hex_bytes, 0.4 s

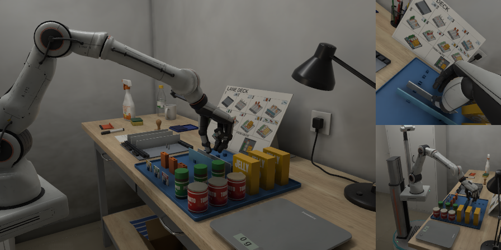R 92 348 1081, -1 100 0, 86 1 50, 20, tips 21 46 176, 34 87 178, 9 87 178, -14 57 94, -31 55 85. Base. Camera 423, 0 23 97, 100 2 0

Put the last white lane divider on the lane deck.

8078048367F380280BDA4800800800800800800800800800800800800800800800800800800
